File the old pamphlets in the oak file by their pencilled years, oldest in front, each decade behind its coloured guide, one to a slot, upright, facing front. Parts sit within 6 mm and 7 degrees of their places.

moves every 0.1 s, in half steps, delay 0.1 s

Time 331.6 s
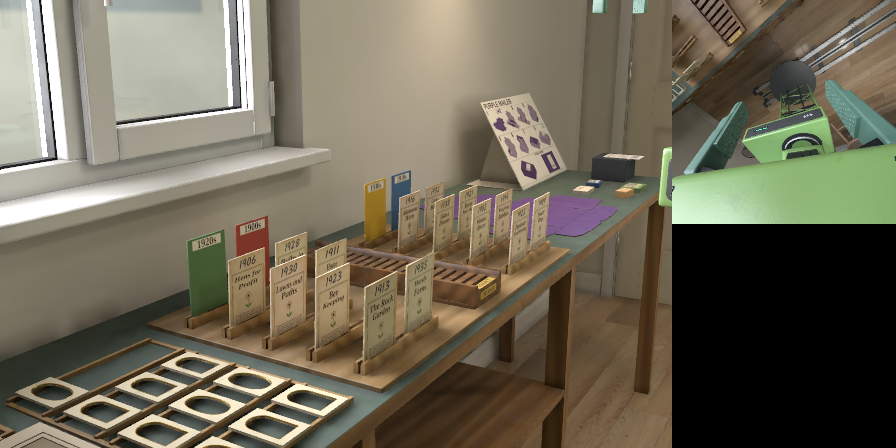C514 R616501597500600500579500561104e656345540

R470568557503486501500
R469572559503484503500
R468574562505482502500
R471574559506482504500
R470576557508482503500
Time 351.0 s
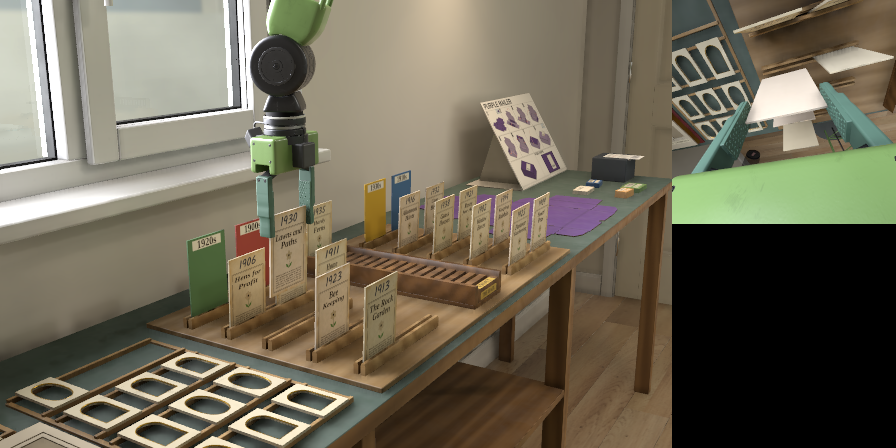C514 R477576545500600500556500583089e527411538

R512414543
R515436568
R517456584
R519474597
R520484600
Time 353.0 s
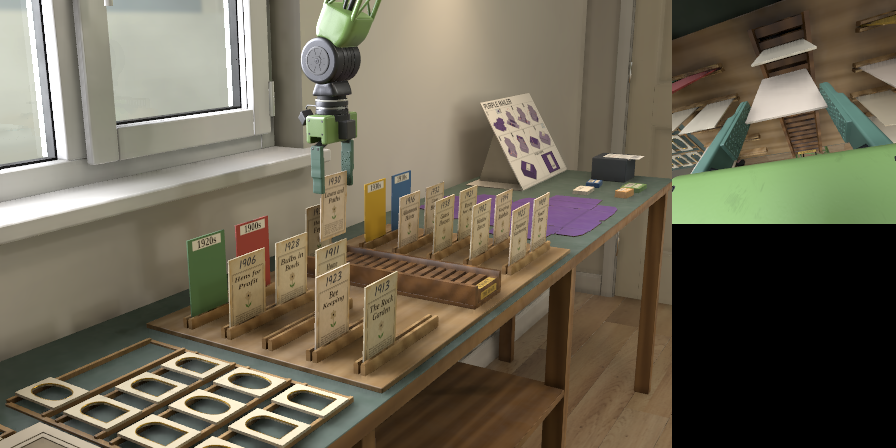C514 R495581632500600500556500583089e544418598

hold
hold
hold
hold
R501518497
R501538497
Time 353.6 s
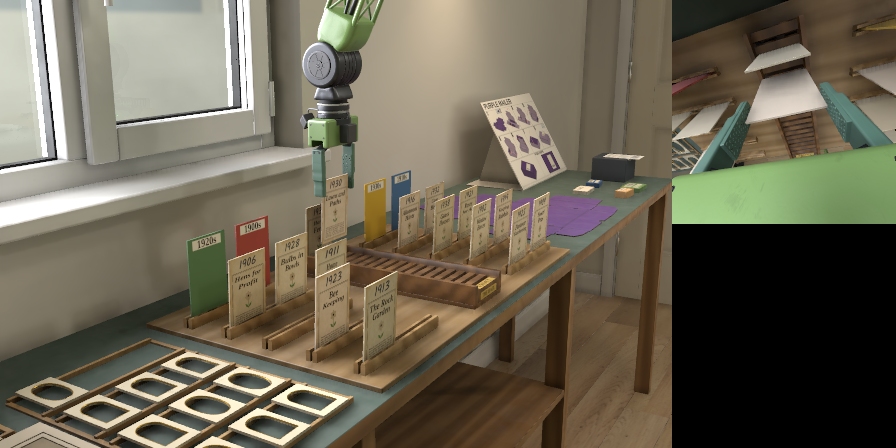C514 R495583634500600500556500583089e544420600

R500546500
R500542500
R500536500
R500532500
R500526500
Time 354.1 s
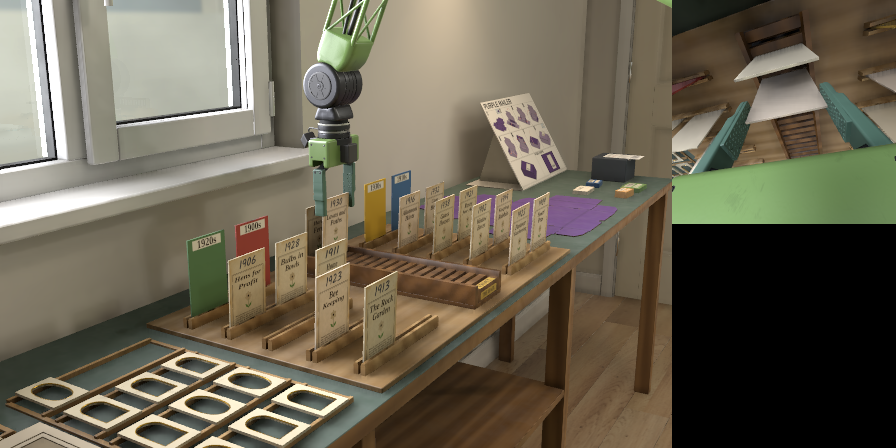C514 R495593633500600500556500583089e540428602

R500518500
hold
R500502500
hold
hold
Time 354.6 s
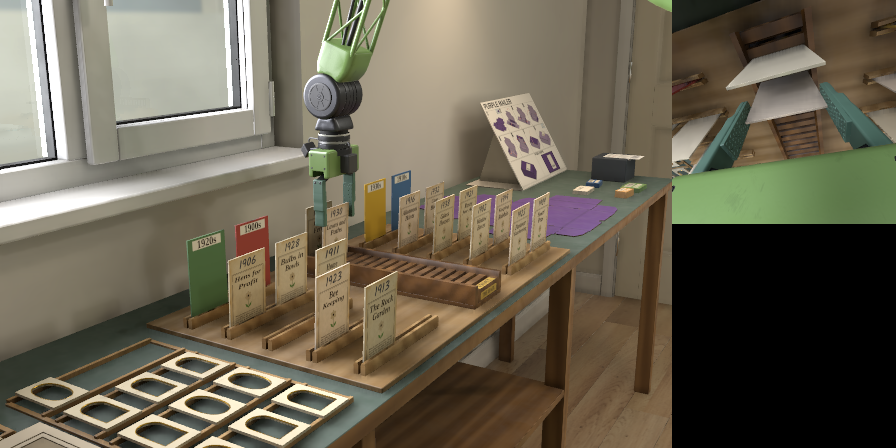C514 R495597633500600500556500583089e538431603

hold
R500500500500500500515
hold
hold
hold
R500486500
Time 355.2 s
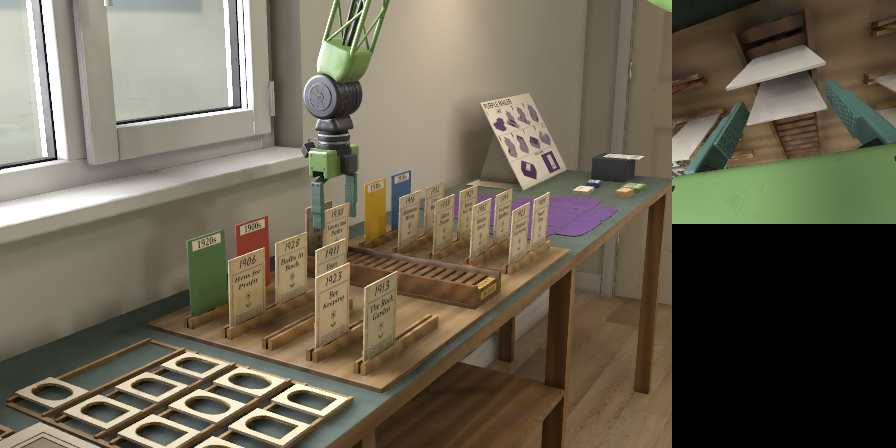C514 R495597633500600500556500583104e538431603

R500462500
R496440486
R486432464
R477444438
R470470417
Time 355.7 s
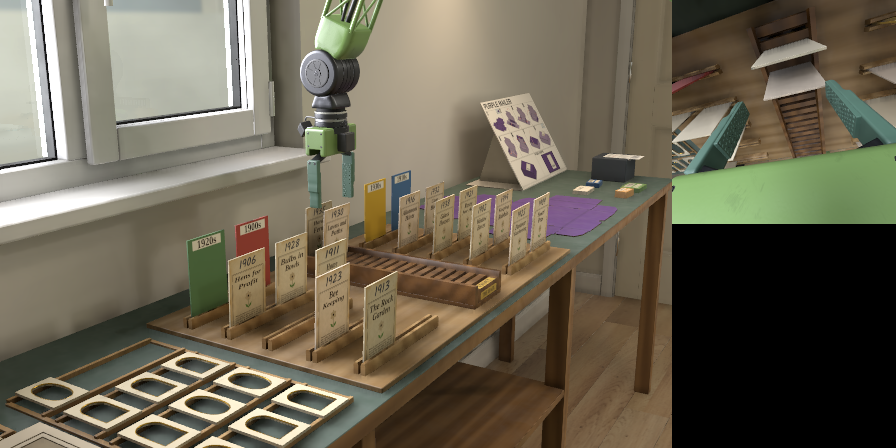C514 R493584628500600500556500583104e541422598

R463492407
R462504403
R464508402
R464510402
R465514406
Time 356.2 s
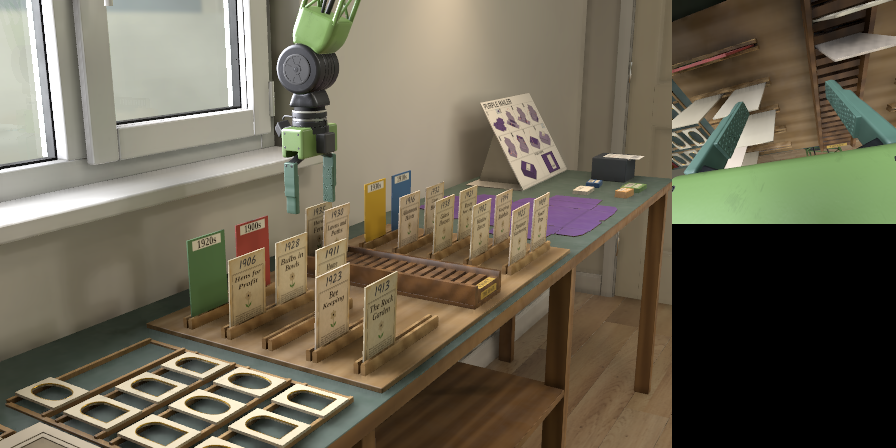C514 R483583602500600500556500583104e534418580

R468516413
R472516427
R478514446
R487510466
hold
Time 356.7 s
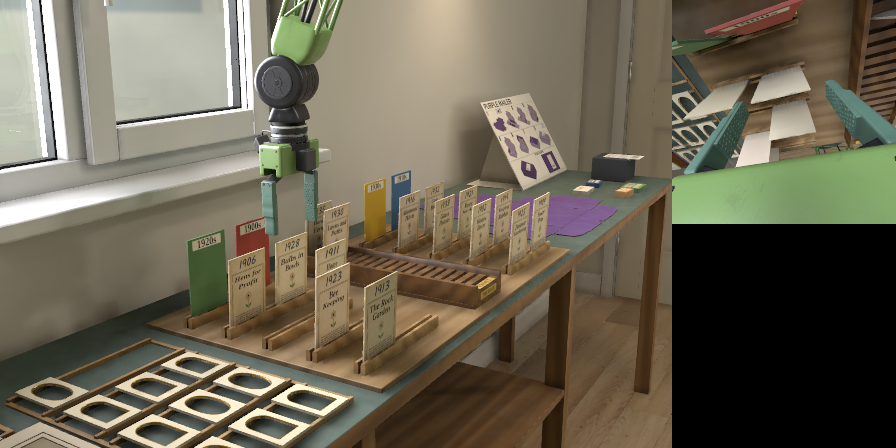C514 R476587582500600500556500583104e526421566

hold
R500500500
hold
hold
hold
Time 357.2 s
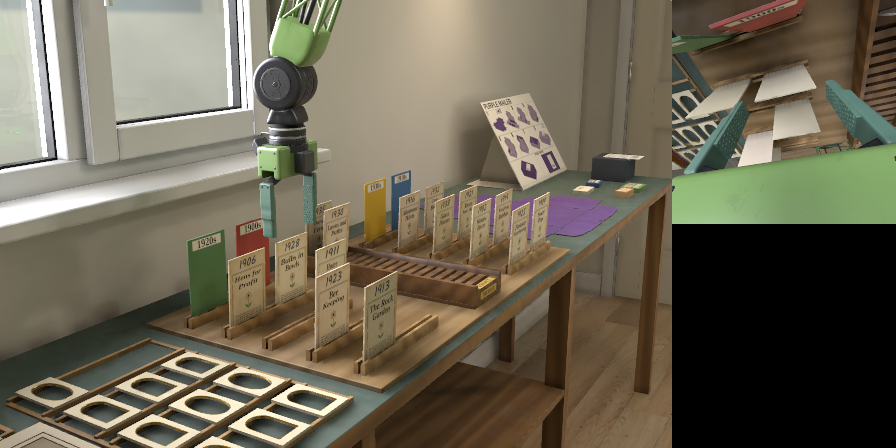C514 R475588582500600500556500583104e526421564

R500530500
R500558500
R498560501
R500538500
R502520499
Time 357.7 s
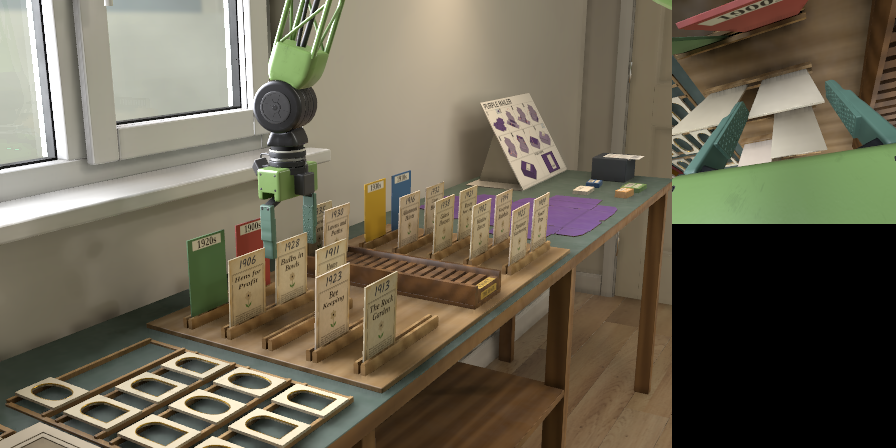C514 R475598582500600500556500583104e521429566

hold
hold
hold
hold
R500500500500500500483
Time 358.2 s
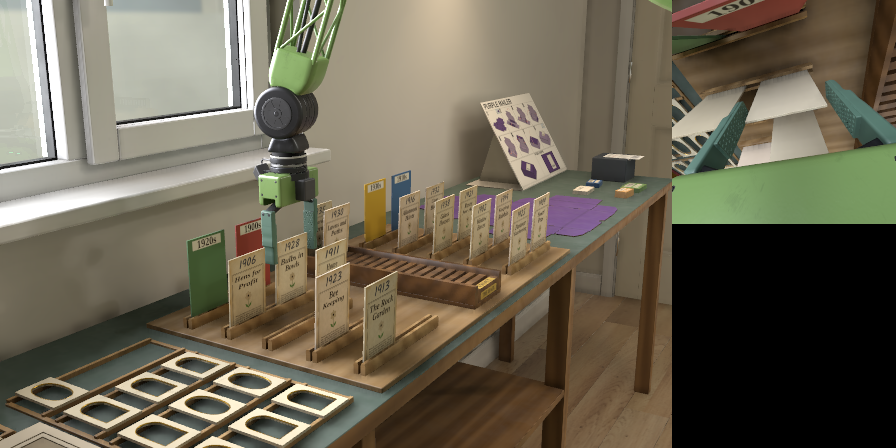C514 R475600582500600500556500583104e520431566

hold
hold
hold
R500496500
R500476500
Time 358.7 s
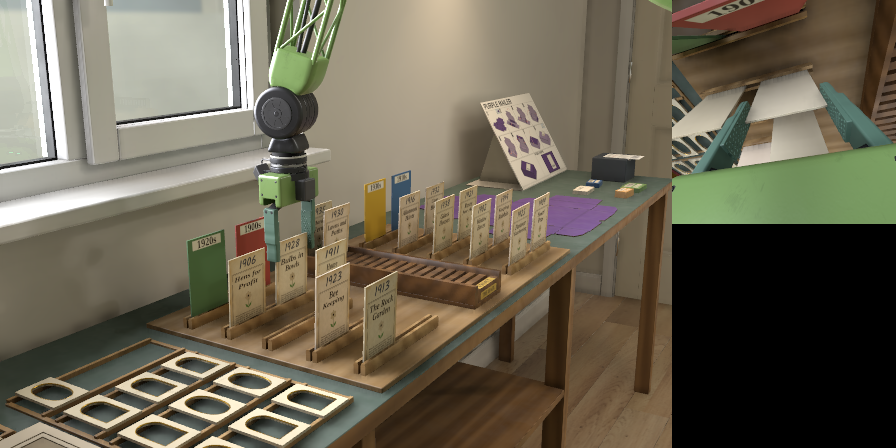C514 R475599582500600500556500583089e520430566

R503454503
R514436518
R525434537
R538450562
R550472579
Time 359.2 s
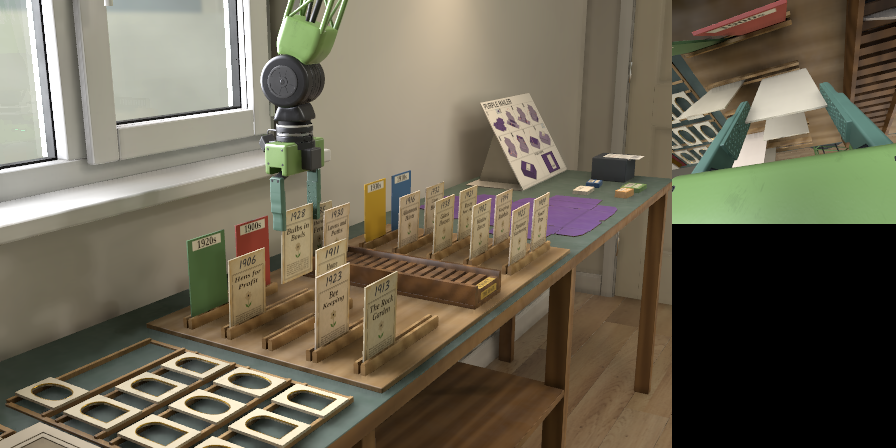C514 R481584589500600500556500583089e530418570

R551490587
R552496588
R554496588
R553496586
R549498581
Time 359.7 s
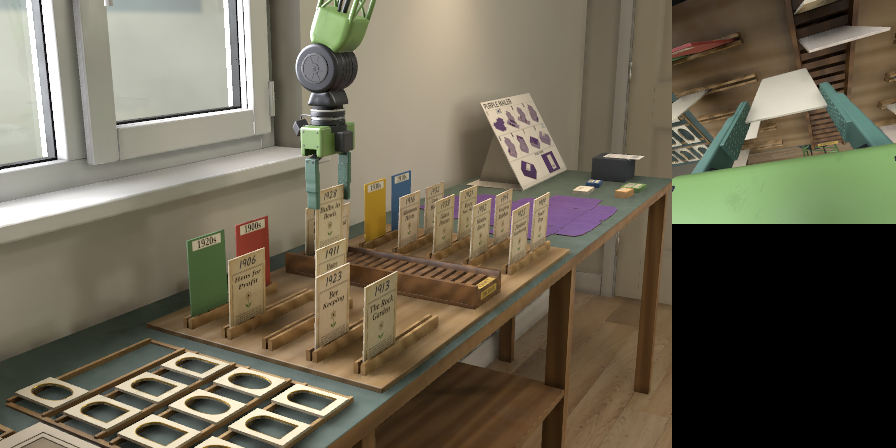C514 R495583613500600500556500583089e540416588

R544498575
R536498561
R526498543
R512500521
hold
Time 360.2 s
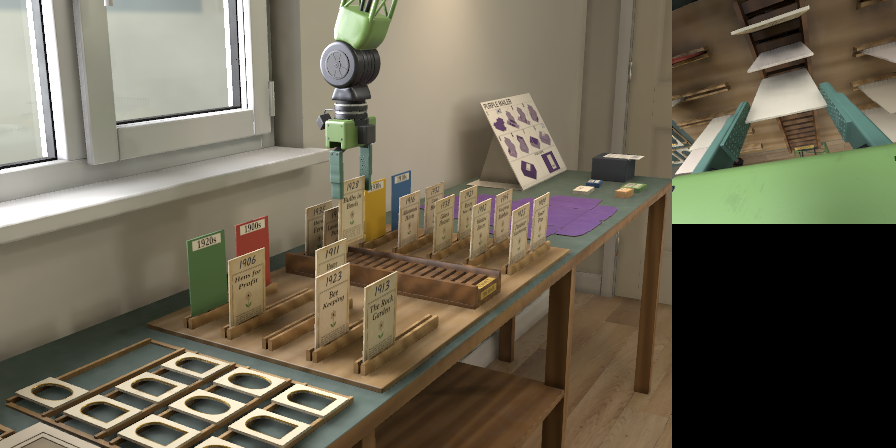C514 R504582627500600500556500583089e546416597

hold
hold
hold
R502518499
R502538499
R500546500
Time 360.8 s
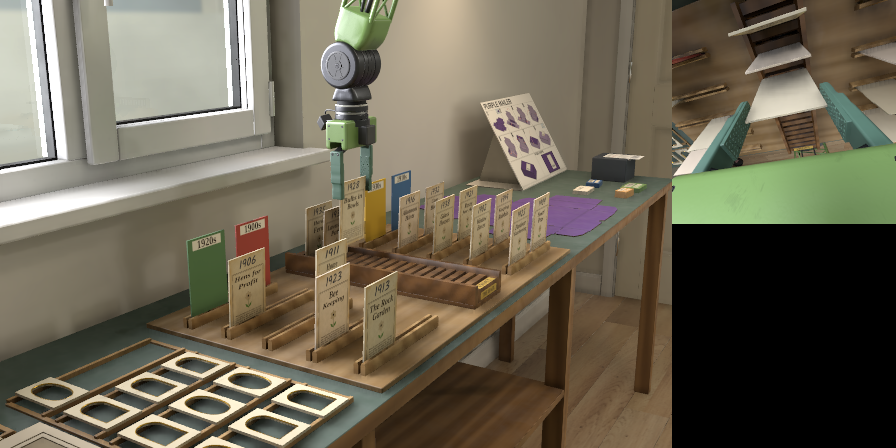C514 R504584627500600500556500583089e546417598

R500544500
R500536500
R500532500
R500524500
R500518500
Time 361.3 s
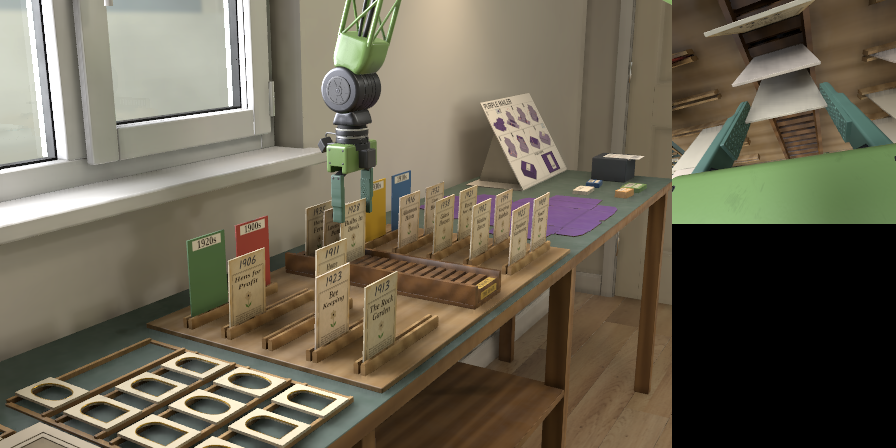C514 R504596627500600500556500583089e541426602

R500510500
hold
hold
hold
hold
R500500500500500500515
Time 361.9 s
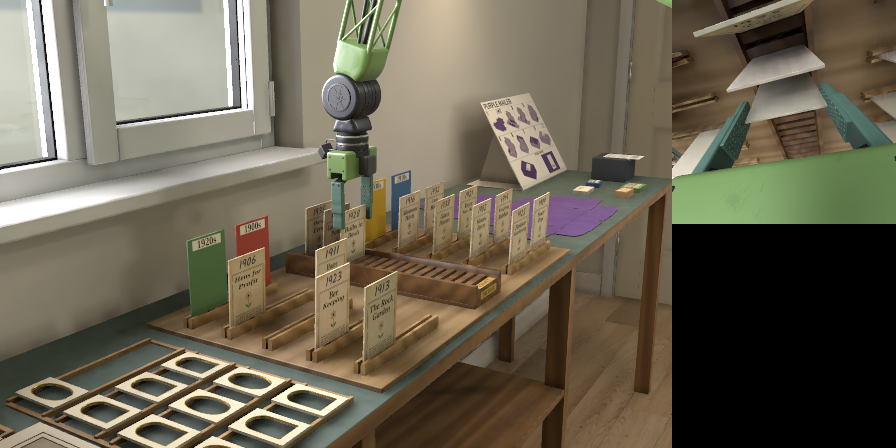C514 R504597627500600500556500583089e540427602

hold
hold
hold
R500486500
R500460500
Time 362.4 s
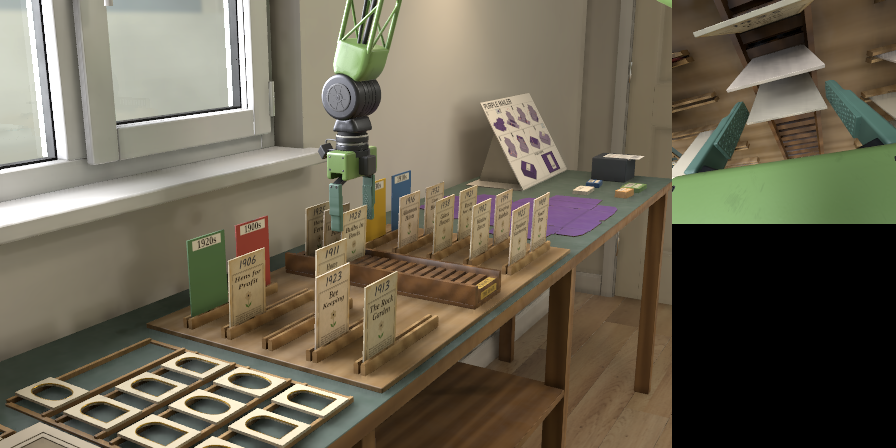C514 R504597627500600500556500583104e540427602

R500438485
R497428458
R492440427
R491466406
R488488394
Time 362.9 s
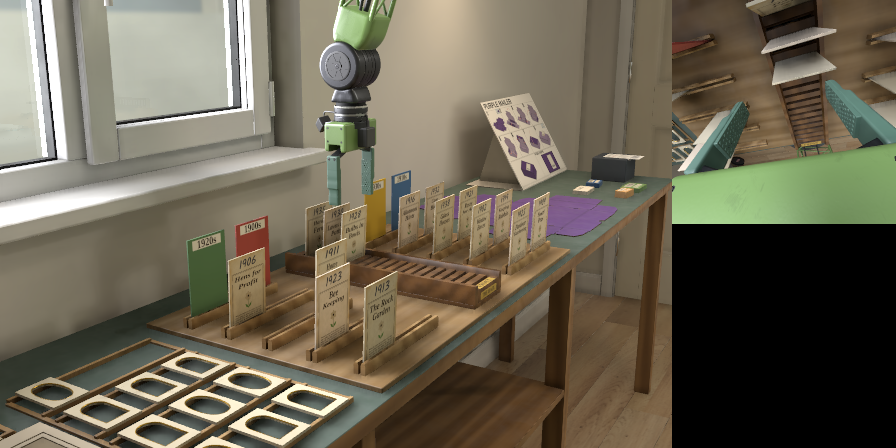C514 R503582616500600500556500583104e544414593

R487498392
R489498391
R489498391
R488500389
R488500389
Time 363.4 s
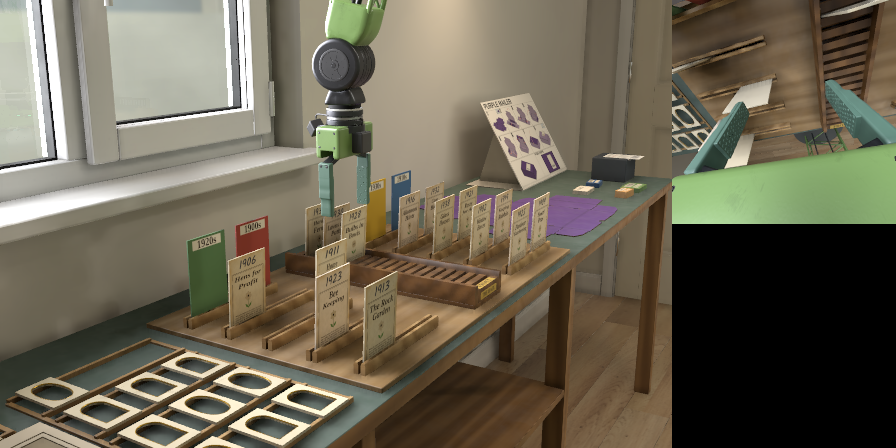C514 R499581583500600500556500583104e537409568

R488502389
R489504391
R489508391
R487510392
R489516396
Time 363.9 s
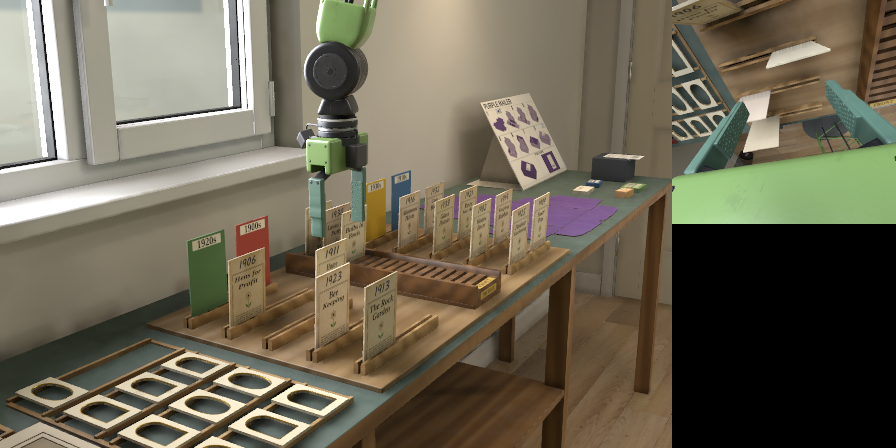C514 R496582553500600500556500583104e530409545

R490522404
R492522418
R495520439
R497514464
R498506486
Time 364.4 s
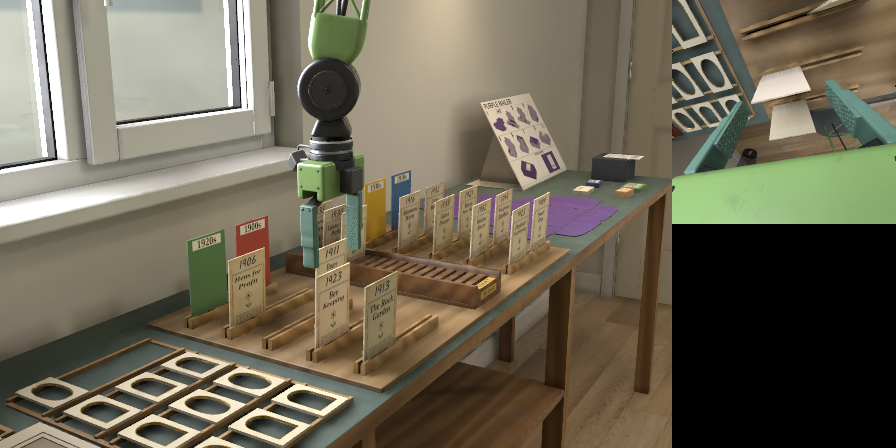C514 R494587534500600500556500583104e525412532

hold
hold
hold
hold
R500530500
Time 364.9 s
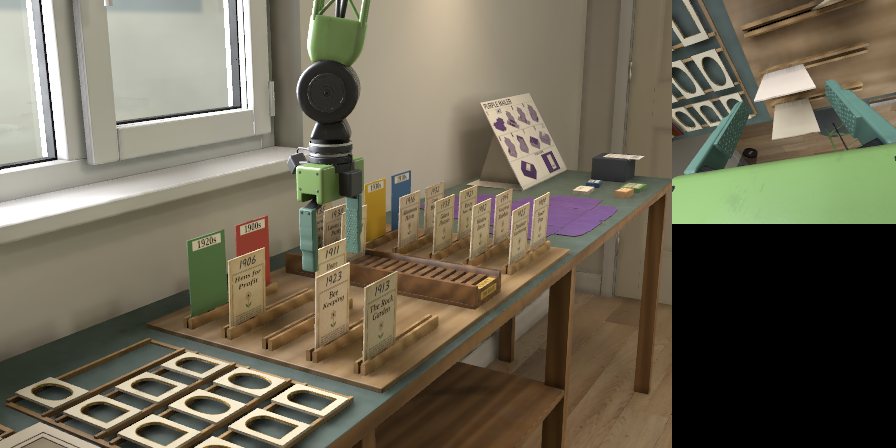C514 R494588533500600500556500583104e525413530

R500558500
R498560501
R501540502
R501518502
R500508500
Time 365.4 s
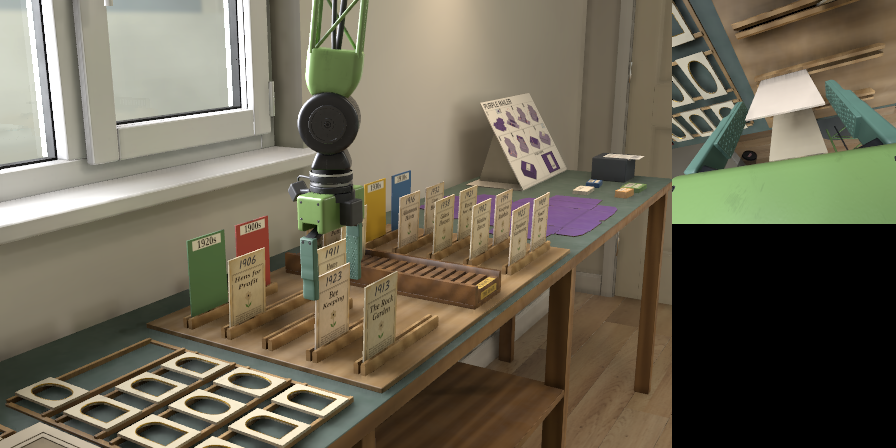C514 R494599533500600500556500583104e518423531

hold
hold
hold
R500500500500500500483
hold
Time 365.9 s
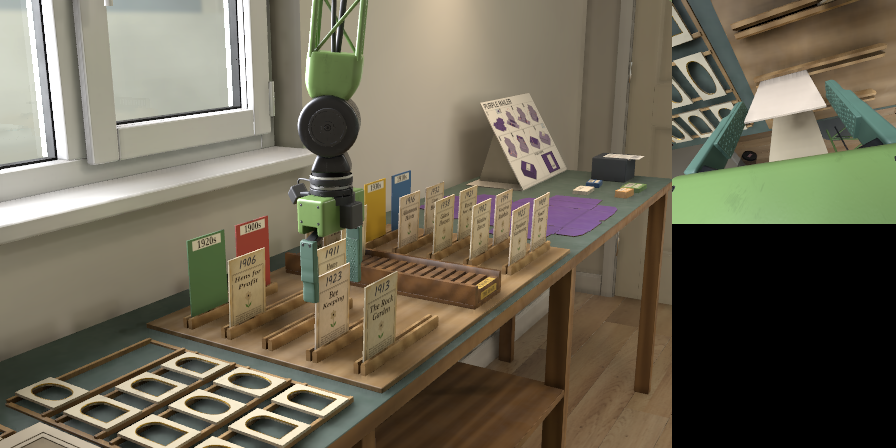C514 R494599533500600500556500583104e518423531

hold
hold
R500486500
R500462500
R504438509
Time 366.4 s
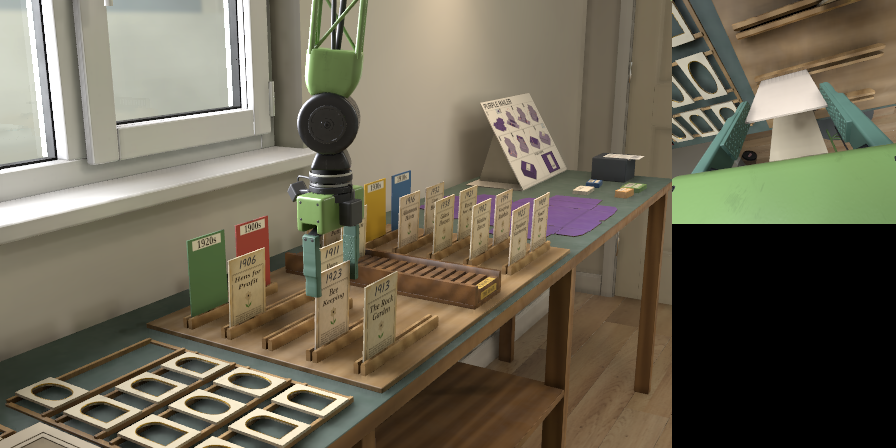C514 R494597533500600500556500583089e518422531

R508420523
R511416545
R515424568
R517436582
R517444589
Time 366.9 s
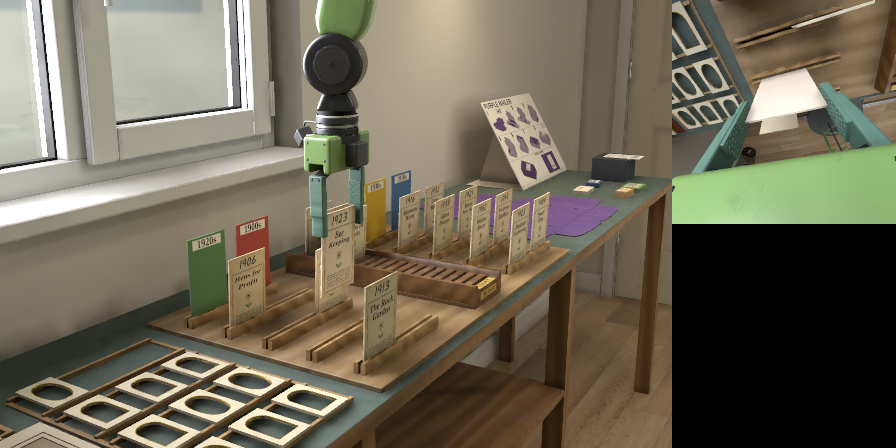C514 R497577545500600500556500583089e532405537

R518446590
R520450594
R519456597
R519466599
R518480601
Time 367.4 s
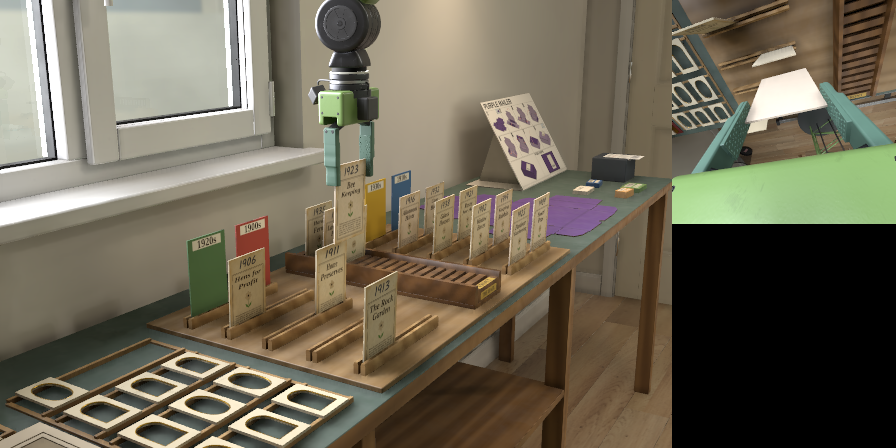C514 R502563571500600500556500583089e545395555

R521494602
R521510602
R521526602
R519542597
R518552590
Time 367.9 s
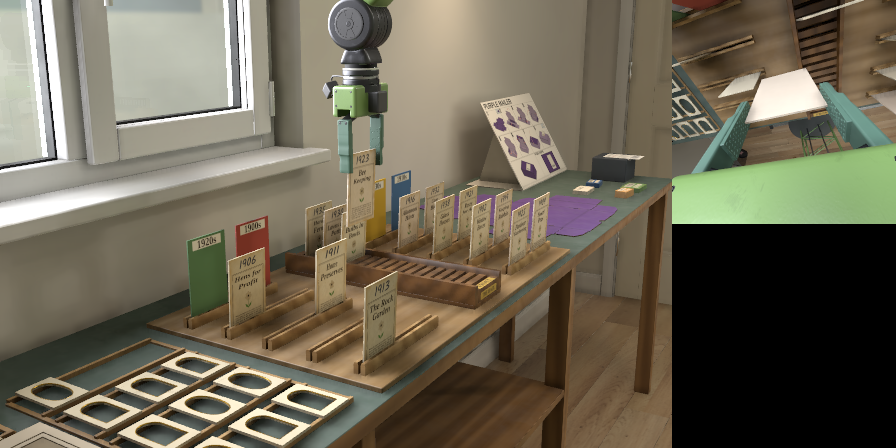C514 R508565599500600500556500583089e551396574

R515558583
R514560577
R512552562
R510540548
R506524528
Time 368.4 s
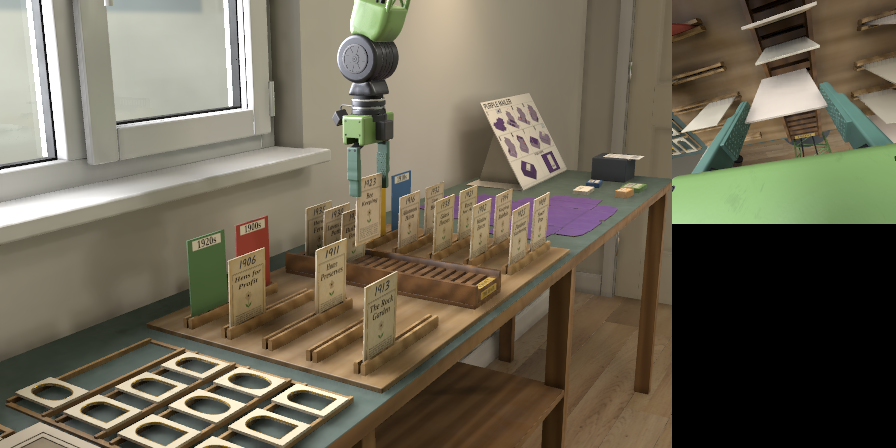C514 R512580619500600500556500583089e549409593

R503510512
R501500502
hold
hold
hold
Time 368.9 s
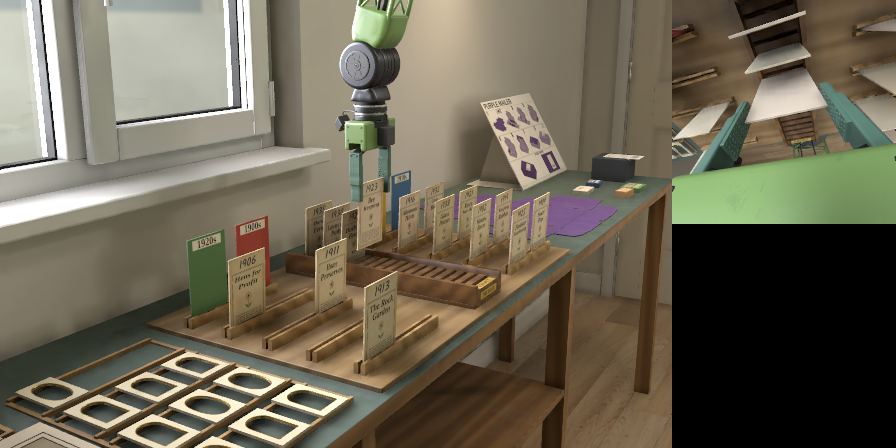C514 R512583622500600500556500583089e549412597

hold
R500518500
R502538499
R500548500
R499544498
R499536498
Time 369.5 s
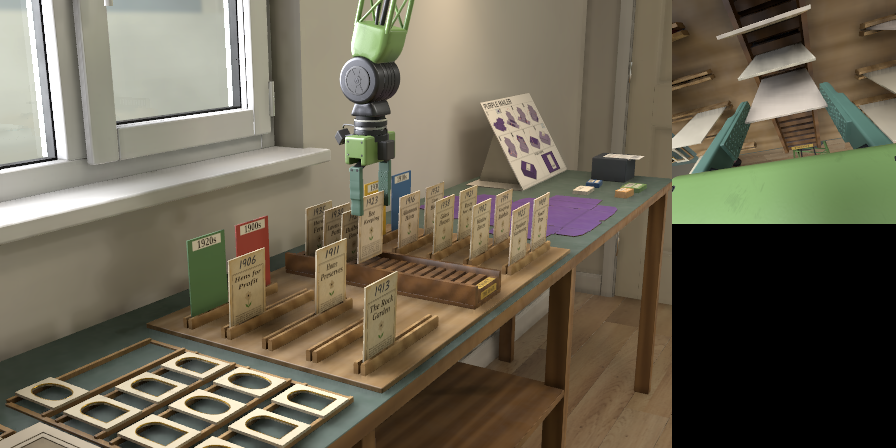C514 R513590622500600500556500583089e546417599

R500530500
R501524502
R502518499
R500512500
hold
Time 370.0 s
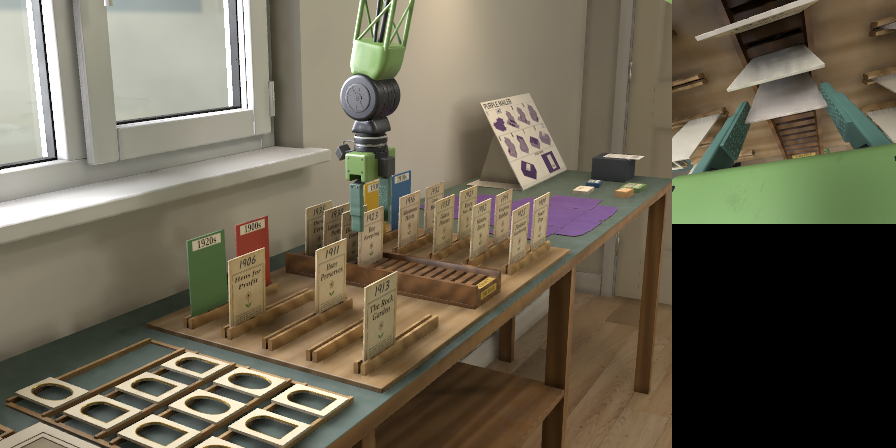C514 R513598621500600500556500583089e542424601

R500500500
hold
hold
R500500500500500500515
hold
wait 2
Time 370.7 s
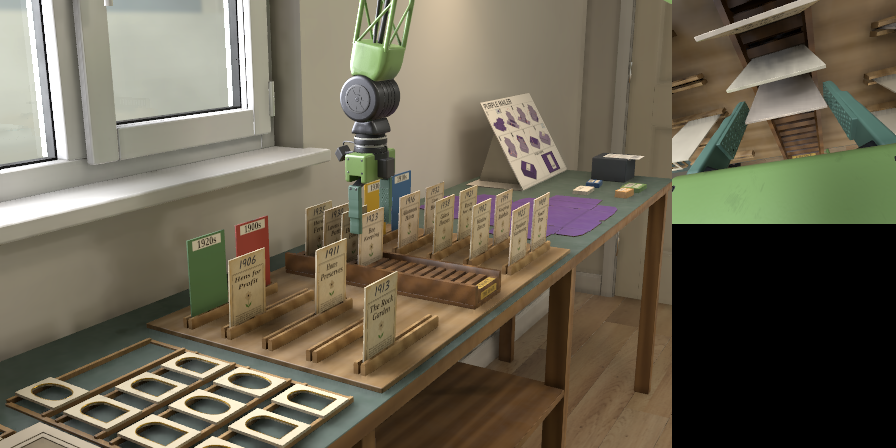C514 R513598621500600500556500583103e542424601

hold
hold
R500486500
R500460500
R493434494
R480418485
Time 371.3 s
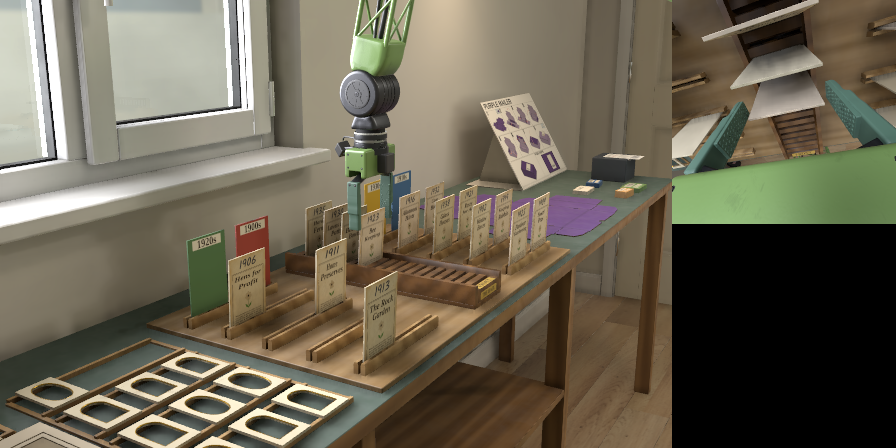C514 R513594621500600500556500583104e544421600

R458426468
R435450452
R420474442
R412486438
R413490436
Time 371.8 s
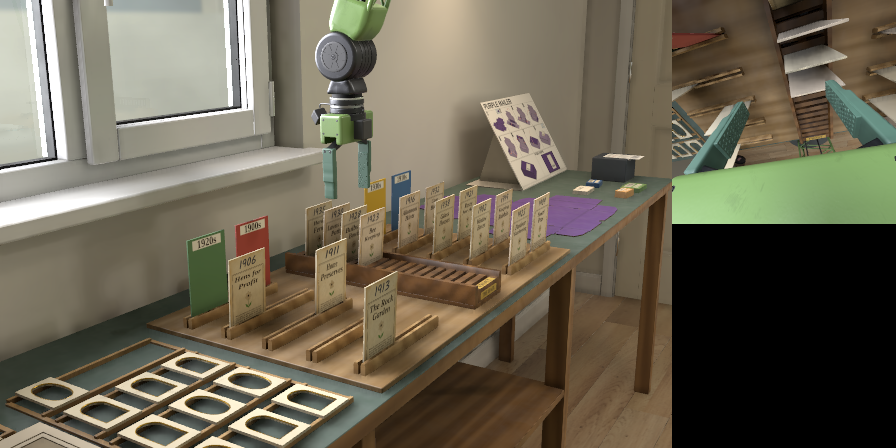C514 R497577610500600500556500583104e541411583

R413494436
R413492438
R413492438
R413496436
R411500437
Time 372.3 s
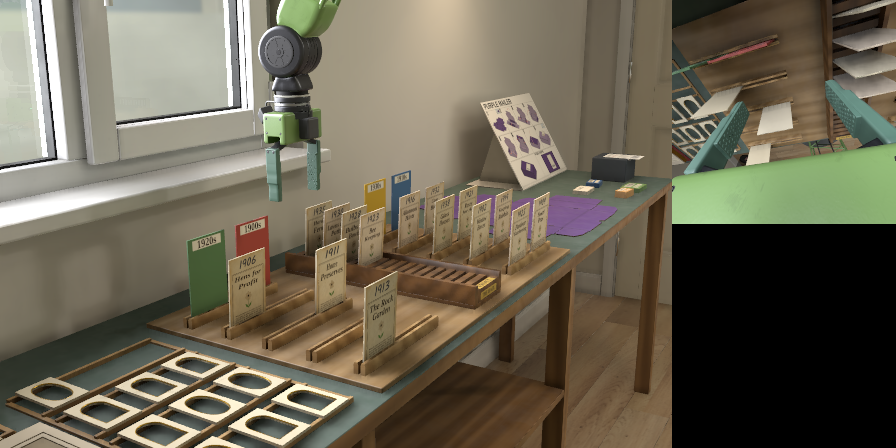C514 R475575594500600500556500583104e533415571

R412504438
R413510438
R419518440
R425524444
R437528456
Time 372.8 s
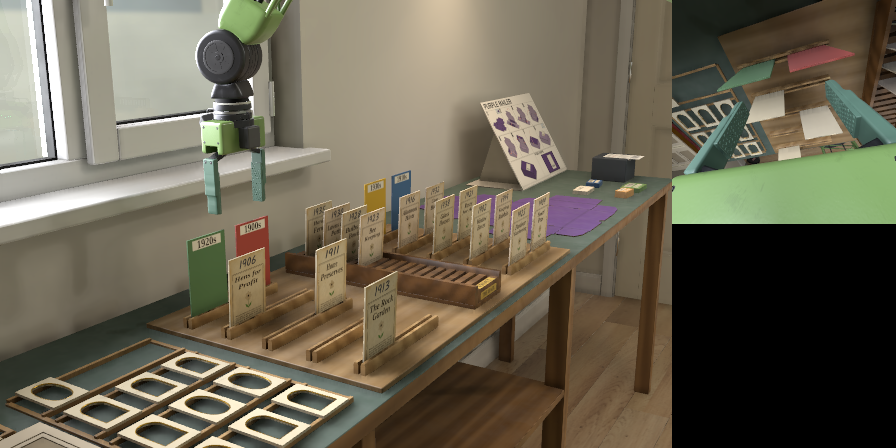C514 R451577577501600500556499583104e522424557

R452526466
R474518481
R490508491
hold
hold
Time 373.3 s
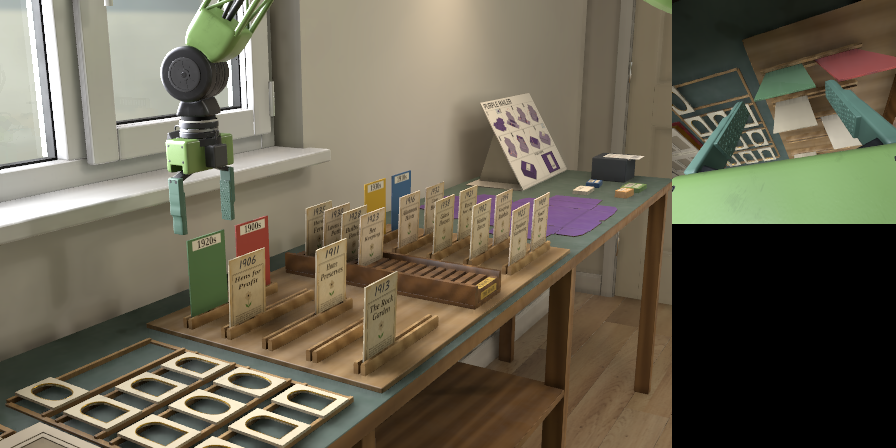C514 R440583569500600500556500583104e515433552

hold
hold
R500530500
R501558502
R499560503
R500540500
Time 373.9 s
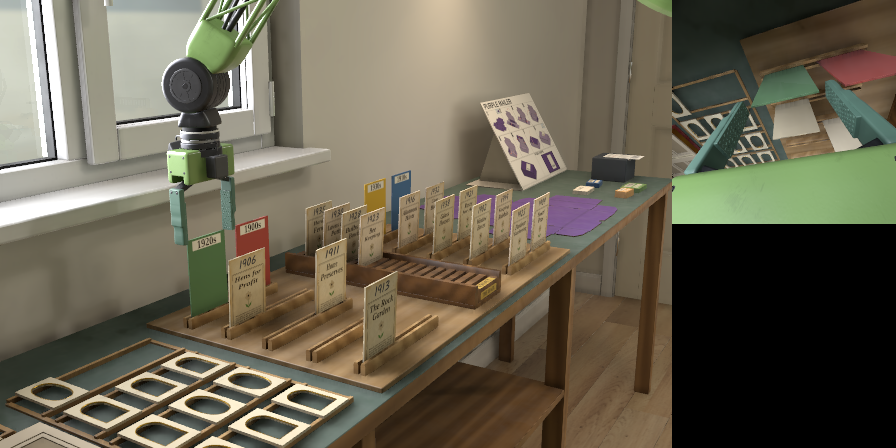C514 R440589569500600500556500583104e513437553

R502518499
hold
R500500500
hold
hold
